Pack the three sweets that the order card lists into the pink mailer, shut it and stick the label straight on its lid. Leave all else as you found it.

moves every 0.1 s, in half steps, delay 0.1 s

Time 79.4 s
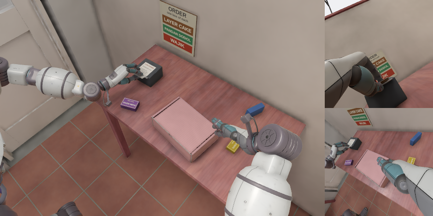C555 R527688337419557488527555579034t573628592i538677620m506687630e513689233 L455722462567556549455583467000t521450653i529432656m505432654e296683439

L501462497
L505438490500502500500
L512420480499502498500e498472505
L520412469497502499500e507472508
L527410460497502499500e521478509
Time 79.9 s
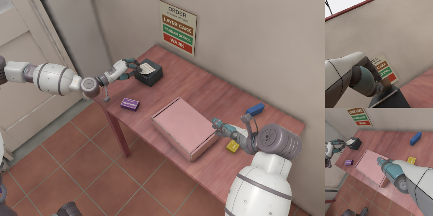C555 R527687337419557488527555579034t573628592i538677620m506687630e514689233 L456710460568556548455583467000t521449653i529434655m505432654e295679440

L537428441497504499500e537490512
L549452426497504497500e551506515
L555476415497504497500e572516515
L558492411497504497500e580522514
L559500409499504496500e585530510
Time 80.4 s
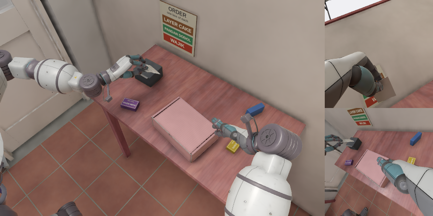C555 R527687337419557488527555579034t573628592i538677620m506687630e514689233 L467694443570556544456583466000t521449653i529434655m505432654e307678443

L560502411499504496500e588532507
L560502411497504497500e592528505
L559504409497506497500e594528500
L559504409497506497500e596532493
L557506409497504497500e598534488
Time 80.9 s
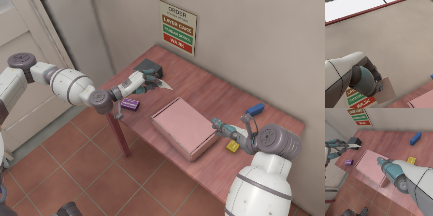C555 R527688337419557488527555579034t573628592i538677620m506687630e514689233 L483694418573555540456583465000t521449653i529434655m505432654e331686445

L557508409497504497500e601534483
L557508409497504497500e599532479
L558506411497506497500e599530473
L557506414497506497500e594528471
L549506426497504497500e579524472
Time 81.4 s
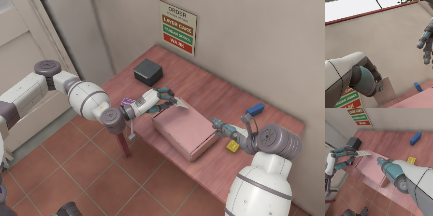C555 R527688337419557488527555579034t573628592i538677620m506687630e514689233 L499696394576554535457583464000t521449653i529434655m505432654e357695440

L536504443497502499500e562516476
L518502469
L505500490
hold
hold
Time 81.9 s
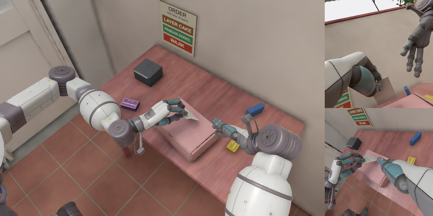C555 R527688337419557488527555579034t573628592i538677620m506687630e514689233 L507697381577554533457583464000t521449653i529434655m505432654e371698435

R484502521 L506516504500496500500
R466502545 L513532506500490500500
R450504564 L510538505500490500500e518522485
R445502575 L503534501500492500500e511516489
R440502579 L495528498
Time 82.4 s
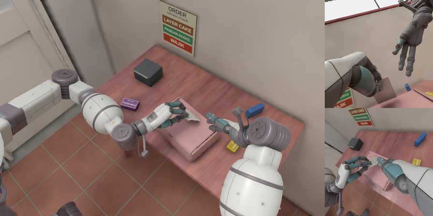C555 R521688345419557488527555579034t573628592i538677620m506687630e514691238 L509702382576554536459583462000t521449653i529434655m505432654e373702432

R439504575 L490526491
R442512567 L488526490
R451520557e496512534 L489526489
R465530533e494516513 L489526489
R478538510e493522494 L490524491
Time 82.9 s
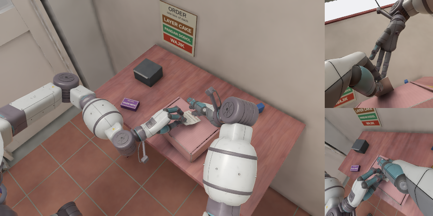C555 R506691364419557487527556579034t573628592i538677620m506687630e513694251 L506709380575554538460583461000t521449653i529434655m505432654e373707431

R488540496e494524483 L493512494
R493536494e495520482
R496520495
hold
hold
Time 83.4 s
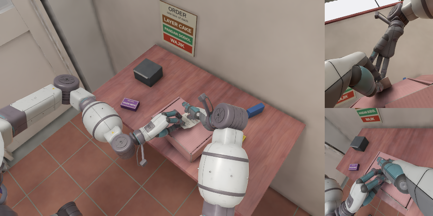C555 R502700365419557488527555579034t573628592i538677620m506687630e511698249 L505712379575554538460583461000t521449653i529434655m505432654e372709430

hold
hold
hold
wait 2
Lt502491497m501503498
hold
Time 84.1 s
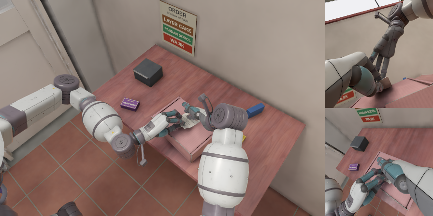C555 R502699365419557488527555579034t573628592i538677620m506687630e511698249 L505712379575554538460583461000t521449653i529434655m505432654e372709430

hold
R500508500 Lt501495499i500504499m500502500
R500518500 Lt499500500i499500500m499500500
R500524500 Lt500501500i500499500
R500522500 Lm500499500
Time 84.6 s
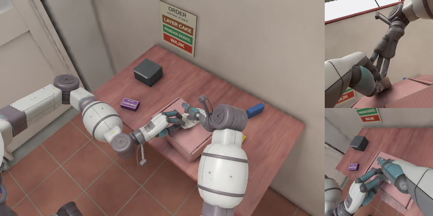C555 R502701365419557488527555579034t573628592i538677620m506687630e511699249 L505712379575554538460583461000t521450653i529433655m506432654e372709430

Lt500501500i500499500m500498500
R499506498m499503496 Lt500501500i500498500
R500504500499500503500 Lt500505500i500495500m500495500
Rm497503495 Lt501510500i500491500m500492501
Rm497504494 Lt501511500i501493500m500494501
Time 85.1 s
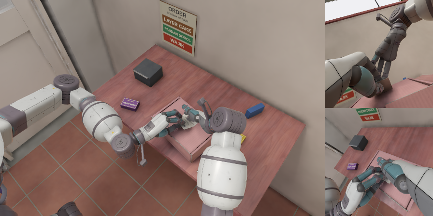C555 R502704365419558488527554579034t573628592i538677620m508687630e511701248 L505712379575554538460583461002t521453653i529431655m505429654e372709430

Lt501509500
Rm497504493
Rm496504492
Lt501500500
Rm496503492 L500500500t502499500
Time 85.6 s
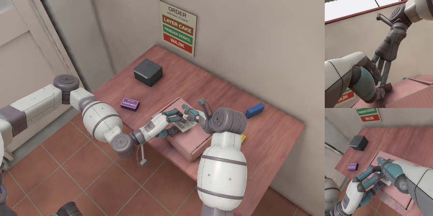C555 R502704365419558489527554579035t573628592i538677620m508688628e511701247 L505712379575554538460583461021t521465653i530424655m505424655e372709430

R500508500m496501496 Lt502498500
R502512499m496502495 Lt502497500
R503512501m495502497 L496500495t501497500
Rm494502498 L490502491t501497500e500498500
Rm493503499 L487502488t501496500
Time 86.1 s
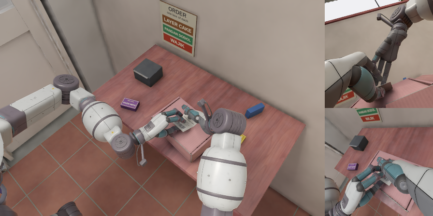C555 R502704365419558489527553580035t573628592i538677620m509688622e510701247 L505712379575554538460583461019t521463653i530424655m505424655e372709430

R500508500m493503499 L484498487
Rm492504498 L479496480t501497499
Rm491504498 L474496476t501497499
Rm491505495 L470496473e499504498
Rm491502498 L471496475e502500499
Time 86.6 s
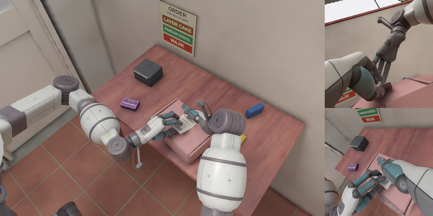C555 R502704365420558489527552581036t573628592i538677620m508691624e510701247 L500712375575554538460583461016t521460653i530424655m505424655e371710430

Rm491500500 L484498487
Rm491499501 L497502497t500501500
Rm490499501
hold
Rm490499500
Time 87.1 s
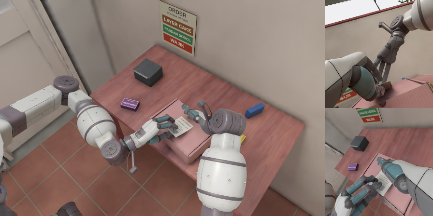C555 R502704365420558489527552581036t573628592i538677620m508691624e510702247 L496712372575554538460583461015t522459653i530424655m505424655e371710430

Rm490500499 Lt499501500
Rm490499500 L503502501
Rm490498501
Rm490498502 L503502501
hold
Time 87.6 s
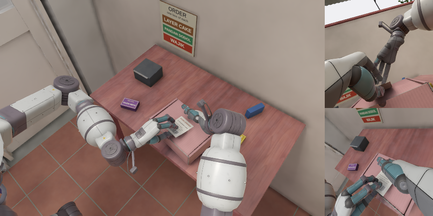C555 R502704365420559489527552581036t573628592i538677620m507691624e510702247 L496712372575554538460583461016t521460653i530424655m505424655e371710430

Rm490497502
Rm490497502
R505508502 L503500503
R511508506m489497503 L507500506t500500501
R514510509m490497504 L510498509
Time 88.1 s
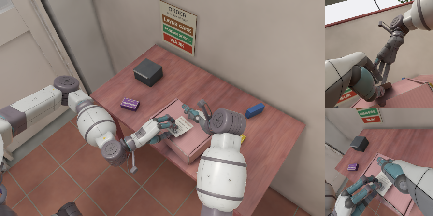C555 R502704365420559490527552581035t573628592i538677620m507690625e510702247 L496712372575554538460583461016t521460653i530424655m505424655e371710430

R518510513m490497503 L512498510
R516502513m489501499 L515498511
R510486509m489502497 L514498509
R503476501 L513498512
R496474491491500505500m494504495 L514498514e503488503
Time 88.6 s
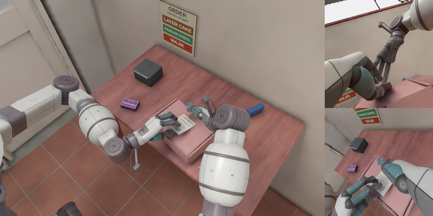C555 R505702368419558489527553580033t573628592i538677620m501686630e511700251 L499711374575554538460583461016t521460654i530424655m505424655e372710430

R491478486493496505500m506503497 L516498513t500500499
R489488487495496504500m510502498 L516502513
R492498490496496506500 L513508512
R495500491 L510510509
R496500495499498503500m502500500 L506508504
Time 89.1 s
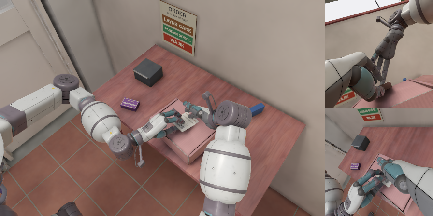C555 R503698365417554484523558578035t573628592i538677620m505689626e511698252 L503711378575554538460583461016t521460653i530424655m505424655e372708430

Rm501500500 L502504499
hold
hold
hold
hold
hold
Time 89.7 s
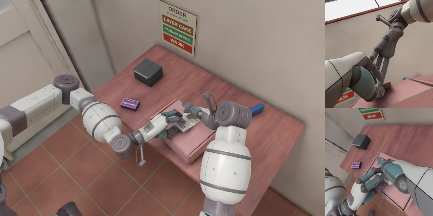C555 R503698364417553483521558578035t573628592i538677620m506689626e511698252 L504713378575554538460583461016t521460653i530424655m505424655e372709430

L497500499
hold
hold
Lt500501501
hold
R499500498
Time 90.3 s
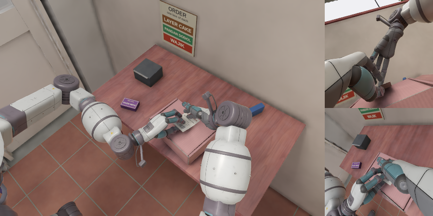C555 R503698364417553483522558578035t573628592i538677620m506689626e511698252 L504712378575554538460583461017t521461653i530424655m505424655e372709430

R498498494497496503500 L494498496t501499500
R499498492496494506500 L488498492500502500500
R496500491494494507500 L488498492500504500500e493494505
R496504491494492507500 L489500494e493492505
R498512494 Le497496503
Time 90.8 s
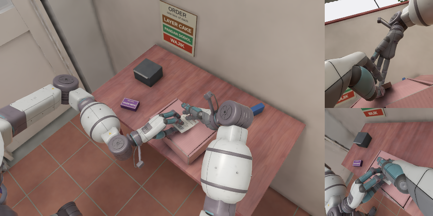C555 R502698362416549479517561577035t573628592i538677620m506689626e511698253 L502712377576554537459583461017t522461654i530424655m505424655e371709431

R499522498
R500528500
R500526500 L503498501502500499500t500499499
R500522500m496501499 L503500501506500493500
R499516503m495502498 L503502503510500488500
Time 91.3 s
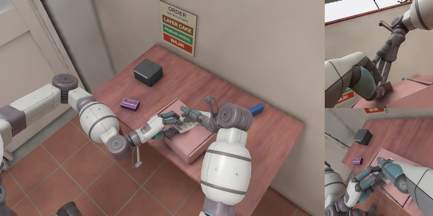C555 R502701361416549478515561578035t573628592i538677620m512688627e511700252 L501712376576554537459583462016t522460653i530424655m505424655e371708431

L504502505515500484500
Rm493502498 L505500507517500478500
Rm492503497 L504496505519500478500e499508496
Rm491503497 L507494506517500478500
Rm491503496 L503488503511500485500
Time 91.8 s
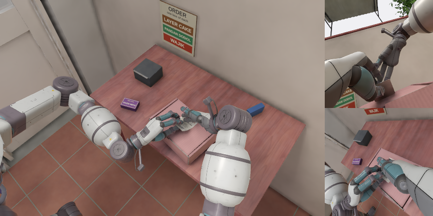C555 R502702361416550479516560579034t573628592i538677620m513688628e510700251 L502710377583535543474593475016t522460653i530424655m505424655e370711430

Rm490504496 L500486500506500493500
Rm489504495 L497478499
Rm488504495 L495480498e502488506
Rm487504494 L497488499
Rm487504493
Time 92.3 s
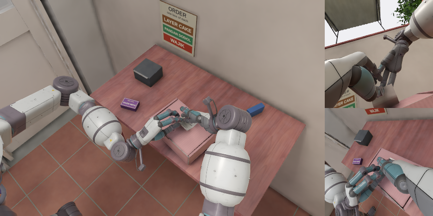C555 R502702361416550479515559579034t573628592i538677620m511688628e510701251 L502705376585527545480596480016t522460653i530424655m505424655e370711430

Rm486505492
Rm485505492
Rm485505491
Rm485505491
Rm485505490 L503504503
Rm485505490 L505504502
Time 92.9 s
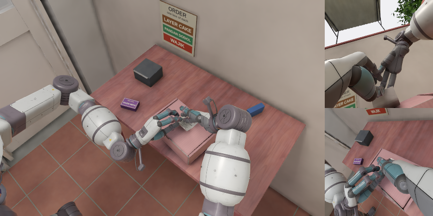C555 R502702362416550478514559580034t573628592i538677620m508688628e510701252 L501704376585527545480596480016t522460653i530424655m505424655e370710430

Rm485505489 L505504502
Rm485505489
Rm485505488
Rm484503491
Rm484505491
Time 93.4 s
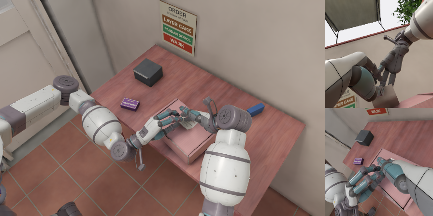C555 R502702362416550478514558580035t573628592i538677620m507689623e510701252 L502705376585527545480596480016t522460653i530424655m505424655e370710430

Rm485504493 L495504498
Rm485504494 L482504487
Rm485504495 L468502482e485506501
Rm485504496 L454498481e479502506
Rm484504496 L452496486e475500507
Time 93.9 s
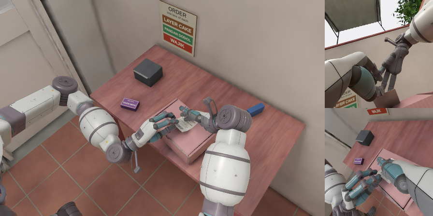C555 R502702362416550478514558580035t573628592i538677620m507689622e510701252 L496705374585527545480596480016t522460653i530424655m505424655e368711430

Rm484504496 L460496490e477502507
Rm484503496 L475498497500500500500e483500506
Rm485503496 L489502500
Rm485502496
Rm485502496
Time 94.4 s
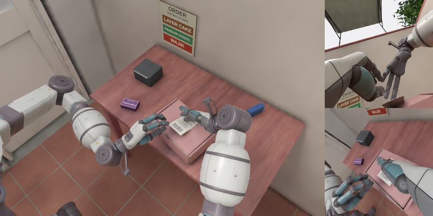C555 R502701361416550478514558580035t573628592i538677620m506689625e510701252 L488704371585526545480596480016t522460653i530424655m505424655e363711432

Rm485502496
R502504499 L495498510499500503500t499504501i500497500m500496500
R497482497488506502500 L478492526496500506500t499508501i500493500m500493500
R488474490m486502497 L458484542493500509500t500511501i500490500m500490500e441468529
R474482478492504501500m489502497 L442478555489500511500t500511500i500489500m500490500e422454536
R471496475m507499503e502498471 L435474559488500513500t500511500i500489500m500489500e408448535
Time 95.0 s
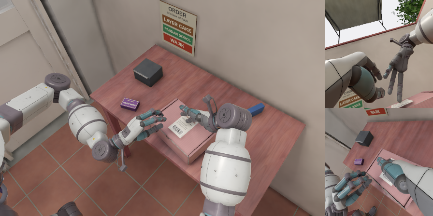C555 R500698360416549479516561578036t573628592i538677620m492692621e511700249 L482702378584532544476594477033t521469654i530415655m505415655e352705437

R478510483m514498505 L435474559488500513500t500511500i500489500m500489500e403446531
R490520491m515497505 L443478552490500512500t500512500i500489500m501489500e412450523
R497528497 L456484542493500509500t500511500i500490500m501490500e428460515
R502522499 L474490527496500506500m500494500e457474506
R500516500 L489498511e482488503
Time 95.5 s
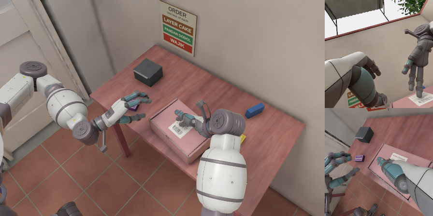C555 R496701357416549479516561577035t573628592i538677620m508690626e511701245 L467696391580544540467589469064t521484654i530400655m506400655e333695442

R498502501498500501500
R493482498m495501499 L503502503
R480474488498500501500m495501499
R466482472m499500500
R464498467
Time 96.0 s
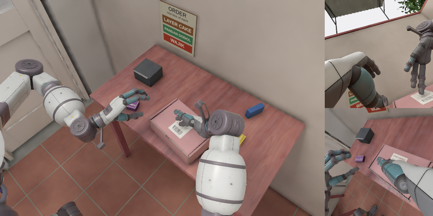C555 R494699356416551480518560578036t573628592i538677620m505690625e511701244 L466696392580545540466588468070t521487654i530397655m506397655e331693443

R474510476m501500500 L499500498
R488520490m501500500
R497526499
R500522500
R499514498
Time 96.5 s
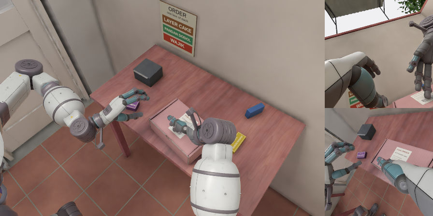C555 R488702351416551480518560578035t573628592i538677620m508690626e509703237 L466696392580545540466588468070t521487654i530397655m506397655e331693443

Rm496500499
Rm495500500
Rm494500500
Rm493500501
Rm492501500
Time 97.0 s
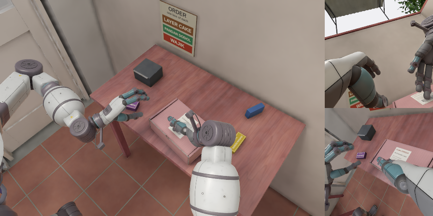C555 R488703350417552481519558579035t573628592i538677620m510689626e509704236 L466696392580545540466588468070t521487654i530397655m506397655e331693443

hold
Rm492501498
Rm491501498 L501500502
Rm491502497
Rm491501498
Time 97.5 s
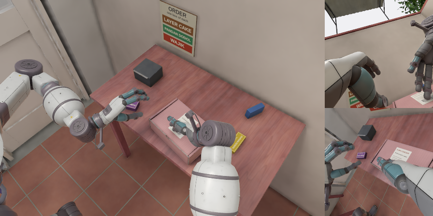C555 R488702350417552481518558579035t573628592i538677620m509689626e509704236 L466696392580545540466588468070t521487654i530397655m506397655e331693443

Rm491501498
Rm491501498
R501504502m491500498
R501486502
R503464501493502503500m491500499
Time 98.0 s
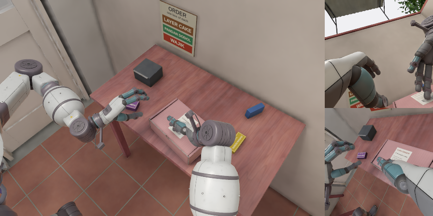C555 R488702350417552481518558579035t573628592i538677620m506690625e509704236 L466696392580545540466588468070t521487654i530397655m506397655e331693443

R503446501m497500500
R503440497m505500502
R515452484m507500501
R534466466m506500501e507474480
R552470450e506472466
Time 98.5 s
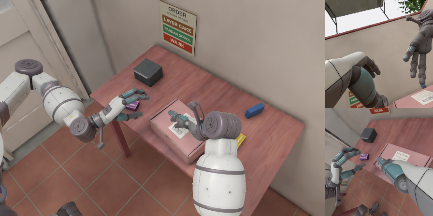C555 R490689348416551480518560578035t573628592i538677620m505690625e511698239 L466696392580545540466588468070t521487654i530397655m506397655e331693443

R561466442
R563466440e507462457
R560468443e509448451
R548470452e506460466
R536478465e502476478
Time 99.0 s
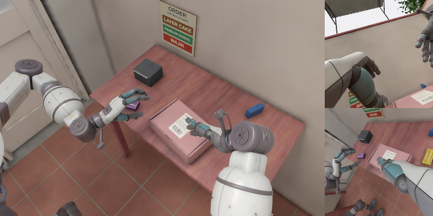C555 R506680333416550481518560578036t573628592i538677620m506690625e513689227 L466696392580545540466588468070t521487654i530397655m506397655e330693443

R521490481e501490491
hold
hold
hold
hold
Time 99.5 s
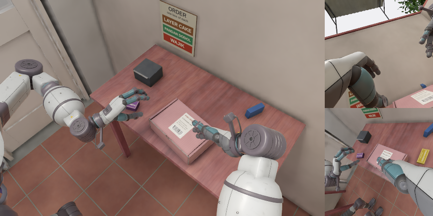C555 R510678329416550480518561578036t573628592i538677620m506690625e513686225 L466696392580545540466588468070t521487654i530397655m506397655e331693443

hold
hold
hold
hold
hold
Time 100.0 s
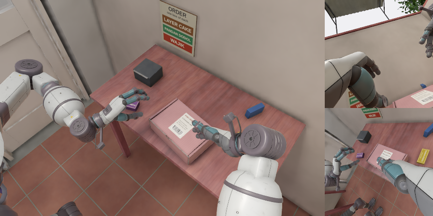C555 R510678329416550480518561578036t573628592i538677620m506690625e513686225 L466696392580545540466588468070t521487654i530397655m506397655e331693443

hold
hold
hold
hold
hold
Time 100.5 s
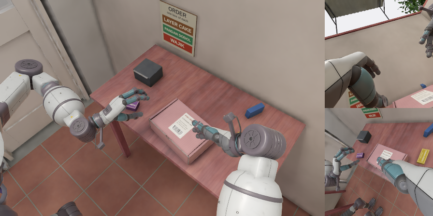C555 R510678329416550480518561578036t573628592i538677620m506690625e513686225 L466696392580545540466588468070t521487654i530397655m506397655e331693443

done
